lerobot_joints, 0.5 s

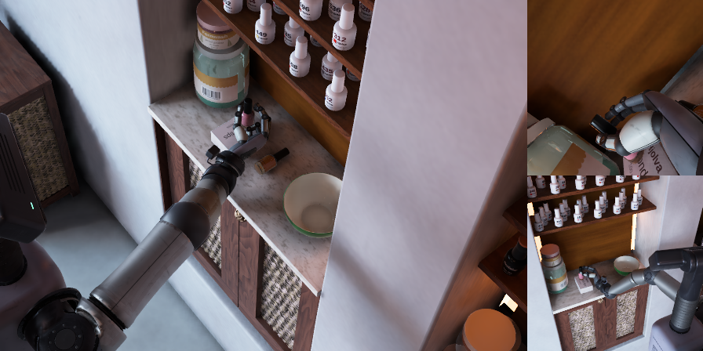R joints 99 -11 26 65 -9 61 81, 675 141 94, 51 83 23, 85 -52 -4, 21, tips 13 21 104, 20 54 105, 5 54 105, -9 36 47. Torso joints 782. Camera -75 -774 1587, 37 42 -83, 78 -63 3
{"j1.pos": 99.4, "j2.pos": -11.5, "j3.pos": 26.4, "j4.pos": 64.7, "j5.pos": -9.3, "j6.pos": 61.5, "j7.pos": 80.7, "grip.pos": 26, "thumb_x.pos": 12.8, "thumb_y.pos": 20.6, "thumb_z.pos": 104.5, "index_x.pos": 20.4, "index_y.pos": 53.8, "index_z.pos": 105.1, "middle_x.pos": 5.4, "middle_y.pos": 54.1, "middle_z.pos": 105.3, "ring_x.pos": -8.5, "ring_y.pos": 36.5, "ring_z.pos": 47.1, "t1.pos": 781.9}

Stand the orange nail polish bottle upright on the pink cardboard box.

{"j1.pos": 110.7, "j2.pos": -3.5, "j3.pos": 23.5, "j4.pos": 78.7, "j5.pos": -20.9, "j6.pos": 50.1, "j7.pos": 89.2, "grip.pos": 48, "thumb_x.pos": 12.8, "thumb_y.pos": 13.1, "thumb_z.pos": 104.5, "index_x.pos": 20.4, "index_y.pos": 64.9, "index_z.pos": 105.1, "middle_x.pos": 5.4, "middle_y.pos": 65.1, "middle_z.pos": 105.3, "ring_x.pos": -8.5, "ring_y.pos": 33.9, "ring_z.pos": 54.7, "t1.pos": 781.9}
